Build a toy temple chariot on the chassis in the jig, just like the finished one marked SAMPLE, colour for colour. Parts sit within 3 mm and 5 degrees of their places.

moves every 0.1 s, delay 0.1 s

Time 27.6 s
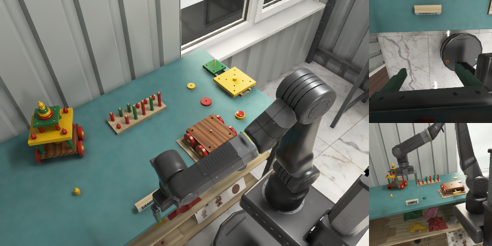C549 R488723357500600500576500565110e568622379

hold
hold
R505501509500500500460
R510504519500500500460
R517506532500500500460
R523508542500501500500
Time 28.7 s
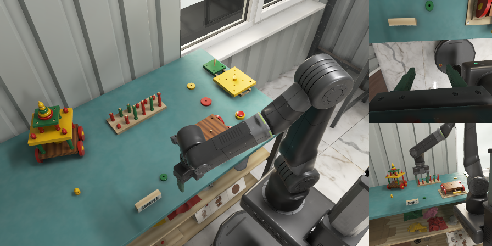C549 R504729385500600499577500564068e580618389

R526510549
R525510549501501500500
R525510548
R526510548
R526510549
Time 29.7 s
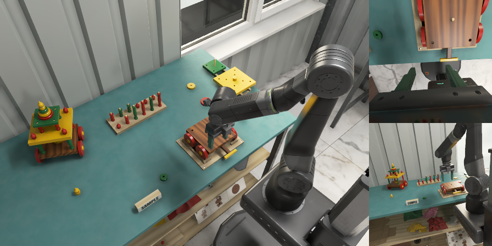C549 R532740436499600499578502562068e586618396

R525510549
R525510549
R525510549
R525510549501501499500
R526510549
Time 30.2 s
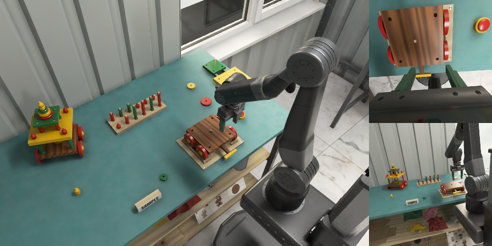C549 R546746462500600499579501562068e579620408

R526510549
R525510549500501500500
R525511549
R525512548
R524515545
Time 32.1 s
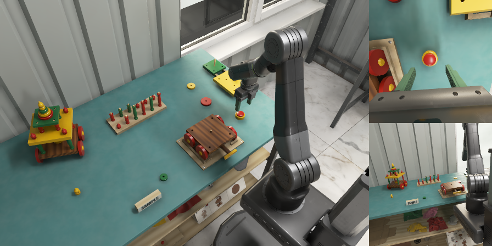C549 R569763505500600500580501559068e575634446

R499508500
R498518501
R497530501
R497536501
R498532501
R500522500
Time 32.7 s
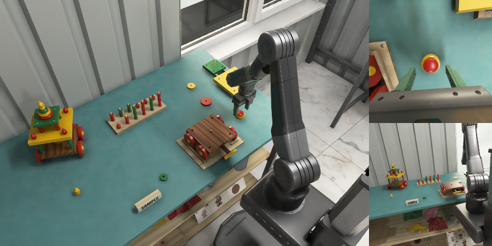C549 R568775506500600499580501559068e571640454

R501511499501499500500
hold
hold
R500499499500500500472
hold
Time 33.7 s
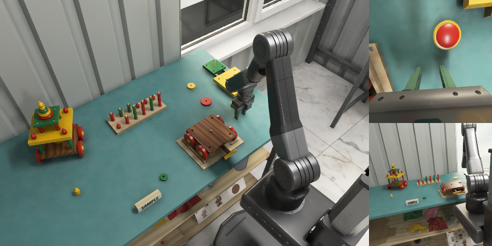C549 R568781506500600500580500560040e570643458

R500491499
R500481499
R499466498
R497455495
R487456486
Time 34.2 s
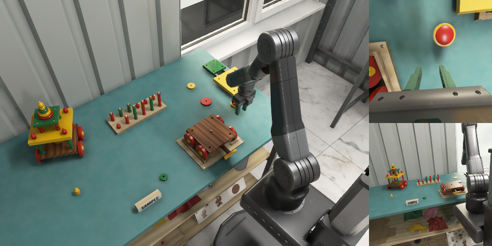C549 R568771506500600500580500560040e572639453

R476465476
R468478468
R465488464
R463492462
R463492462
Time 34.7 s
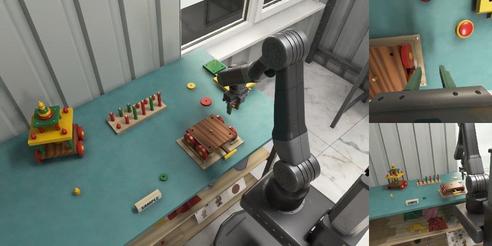C549 R553757491500600500580500560040e570629434

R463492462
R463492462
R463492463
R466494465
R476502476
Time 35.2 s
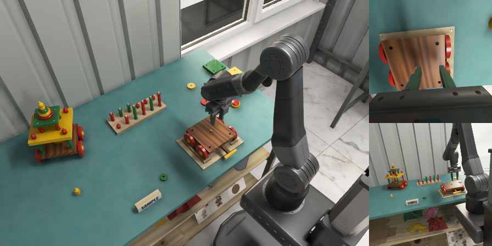C549 R532753471500600500580499560040e566625420

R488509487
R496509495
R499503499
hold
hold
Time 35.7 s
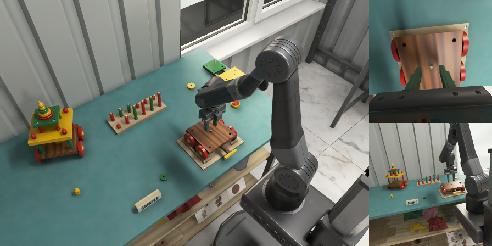C549 R527755466500600500580500560040e562626418

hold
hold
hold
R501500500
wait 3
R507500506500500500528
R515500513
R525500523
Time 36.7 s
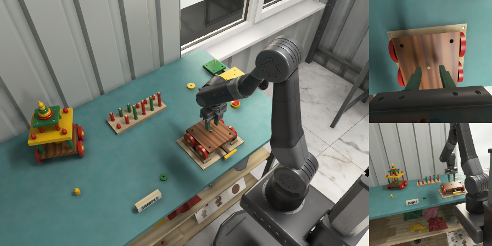C549 R529756468500600500580500560040e562626419

R533501532
R538502536
R539501537
R539501537
R538502537
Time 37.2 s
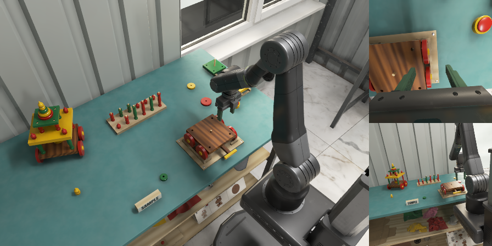C549 R548756486499600499580501560068e568627428

R538505537501501499500
R537509535
R530522529
R522533521
R512532511
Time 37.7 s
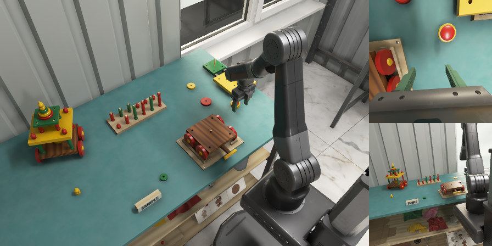C549 R566764504500600500580500559068e573633443

R505523504
R501511500
hold
hold
hold
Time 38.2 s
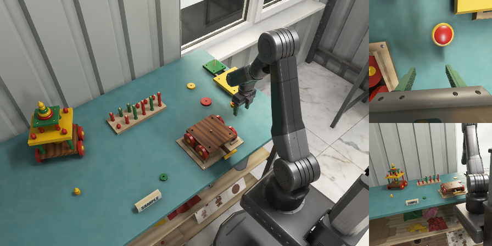C549 R568772506500600500580500559068e572638452

hold
hold
hold
R500499498
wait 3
R498499508
R496499518
R494500532
R492500540
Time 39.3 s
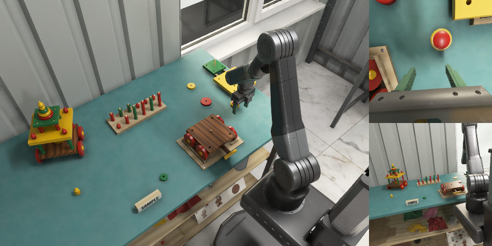C549 R567772510500600500580500559068e571640454

R493500535
R495499524
R498499511
hold
R500499499
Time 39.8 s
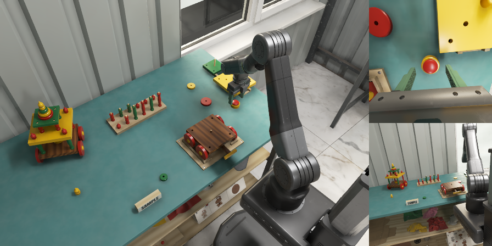C549 R565772526500600500580500559068e570646462

hold
R500500499
R500508499
R500516499
R499520499
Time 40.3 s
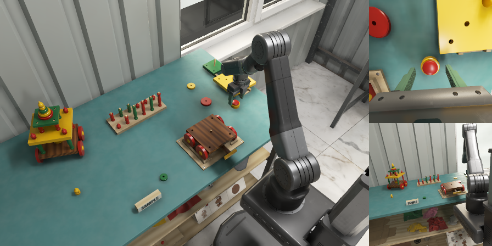C549 R565776526500600500580500559068e569648464

R499518498
R500511498
hold
hold
R500499499500499500472
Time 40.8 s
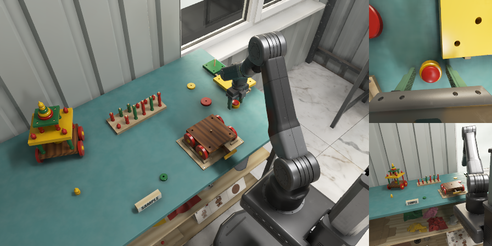C549 R564781526500600500580500559068e568651466

hold
hold
hold
hold
hold
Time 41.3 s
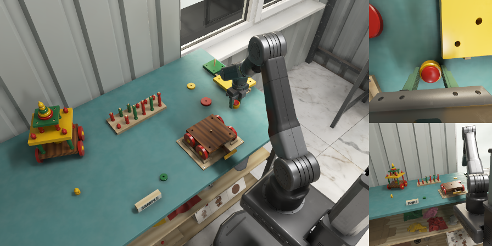C549 R564782526500600500580500560046e568651466

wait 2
R500491499500500500490
R500480499
R498466496
R495458491
R487465477
R479476464
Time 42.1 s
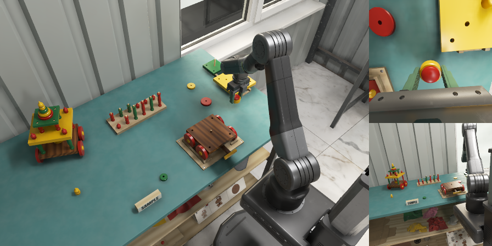C549 R564769524500600500580500560046e570644459

R474485457
R473488456
R473490456
R474490455
R474489455
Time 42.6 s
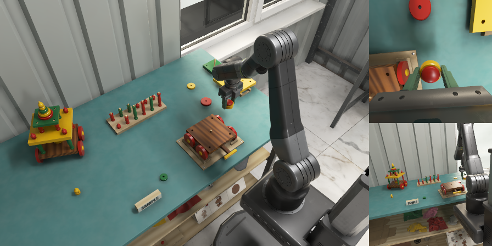C549 R550760503501600500580499560046e566633442

R474489456
R474490456
R474490456
R474490456
R476492460
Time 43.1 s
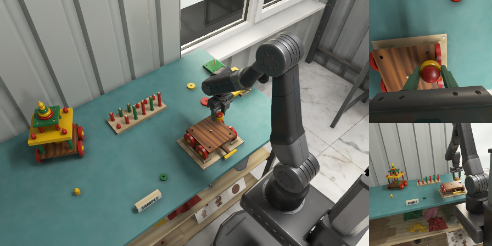C549 R534754477501600500580499560046e564626421

R484500472
R491508485
R497508495
hold
R501500500
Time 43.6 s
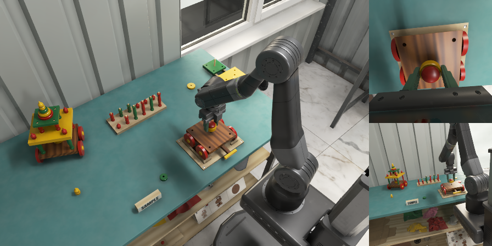C549 R527755466501600500580500560046e562626418

hold
hold
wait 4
R503505499
R504511498
R503512499
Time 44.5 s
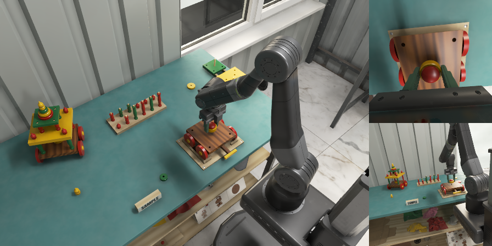C549 R528758466500600500580500560046e561626419

R501510499
R501508499
R501508499
R501504499
hold
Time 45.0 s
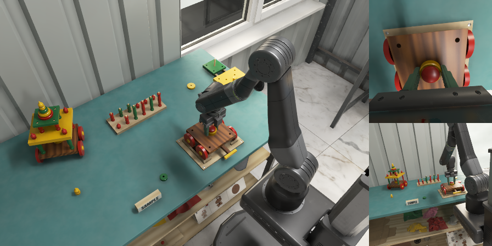C549 R528762466500600500580500560046e558628421

hold
R501500499500500501513
hold
hold
hold
hold
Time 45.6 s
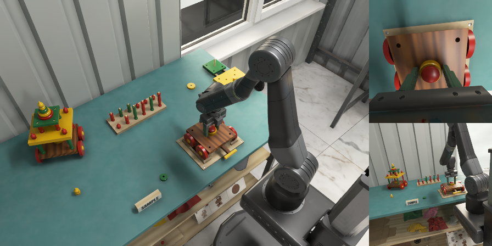C549 R528762466500600500580501560059e558628422

hold
R501494500
R501485500
R493479505500501500474
R480479513
R468484521
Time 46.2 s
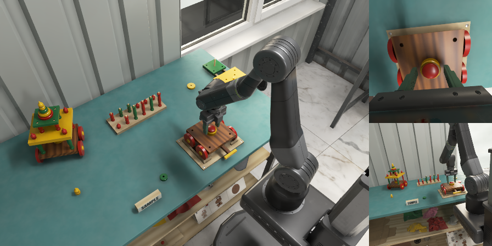C549 R527757467499600500580501560059e561626419

R459492528
R455498531
R454500531
R455499530501499500500
R455498530
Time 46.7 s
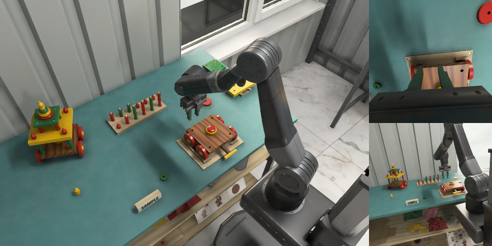C549 R505753482500600499580500559033e550634427

R454498531
R454499531
R455499530
R455498530
R455498531
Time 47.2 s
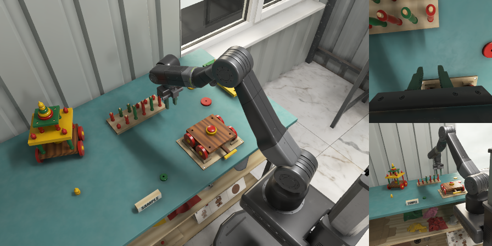C549 R480752499501600500580499560033e534649438

R455499531
R462499526
R473499518
R485498510
R495498504
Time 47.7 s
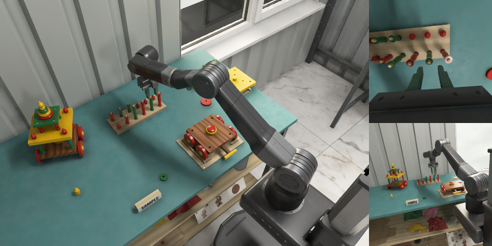C549 R459752514501600500580499560033e520671448

R500499501
hold
hold
R501508501
R501517502
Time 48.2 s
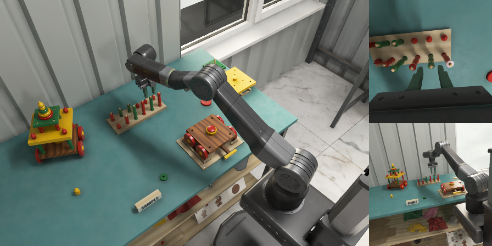C549 R457752515500600500580500560033e519673449

R501527502
R501531500
R502529499
R501522499
R501511500
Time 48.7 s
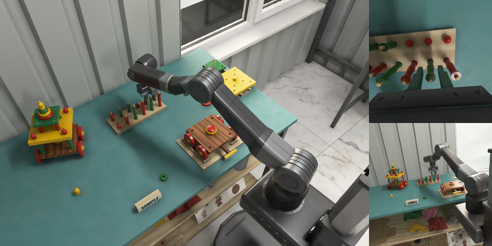C549 R457766516500600500580500560033e517678451

hold
hold
R501499499500500501477
hold
R501499500
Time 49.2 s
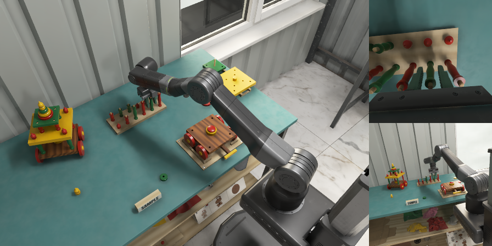C549 R457769516500600500580500560033e517679451

hold
hold
hold
R501498499
R501492499
R503485499
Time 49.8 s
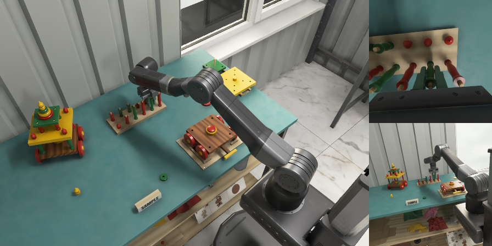C549 R458769516500600500580500560018e517679451

R512479495
R525478491
R537480486
R546485483
R550487481
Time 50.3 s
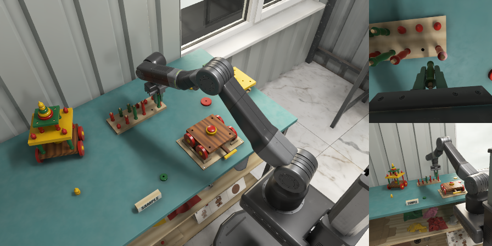C549 R469759511499600500580501560018e524665447

R550488481
R550488481
R550488482
R550487482
R549488481
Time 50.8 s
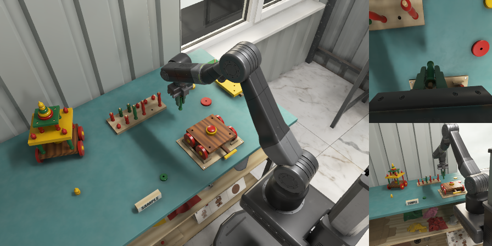C549 R496753501499600500580501560018e541644439

R549488481
R549488481
R549488481
R546489482
R536491487
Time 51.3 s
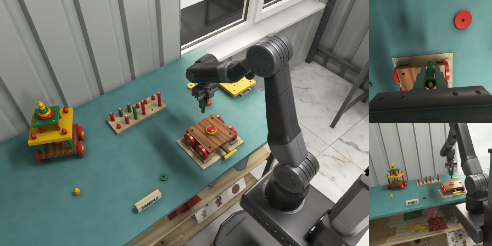C549 R523747490499600500580501560018e559631429

R523494491
R511497495
hold
hold
hold
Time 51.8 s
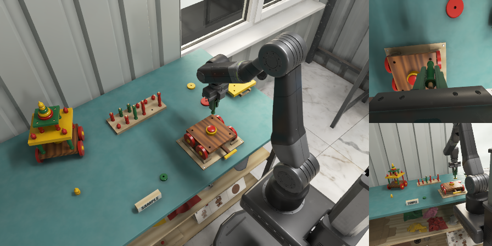C549 R531745487499600500580500560018e566626425

R500505499
R500511499
R500514500
R500513500
R500511499
